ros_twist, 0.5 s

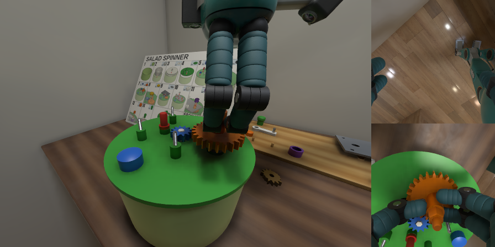R 322 -95 151, -4 3 -100, -93 36 5, 9, tips 0 -14 129, 12 11 130, -12 13 131. L 233 419 302, 1 0 -100, -1 -100 0, 112, tips 0 65 146, 12 -64 147, -12 -64 147. Base. Head -14 24. Camera 198 -22 216, 89 -22 -41, -24 -97 0

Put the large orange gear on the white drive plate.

right_twist: {linear: {x: 0.000, y: 0.000, z: -0.015}, angular: {x: 0.02, y: 0.02, z: 0.00}}
right_gripper: {position: 0.000}
right_thumb: {thumb_x: 0.000, thumb_y: 0.000, thumb_z: 0.000}
right_index: {index_x: 0.000, index_y: 0.000, index_z: 0.000}
right_middle: {middle_x: 0.000, middle_y: 0.000, middle_z: 0.000}
left_twist: {linear: {x: 0.000, y: 0.000, z: 0.000}, angular: {x: 0.00, y: 0.00, z: 0.00}}
left_gripper: {position: 0.112}
left_thumb: {thumb_x: 0.000, thumb_y: 0.000, thumb_z: 0.000}
left_index: {index_x: 0.000, index_y: 0.000, index_z: 0.000}
left_middle: {middle_x: 0.000, middle_y: 0.000, middle_z: 0.000}
cmd_vel: {linear: {x: 0.000, y: 0.000}, angular: {z: 0.000}}
head: {pan: 0.00, tilt: 0.00}
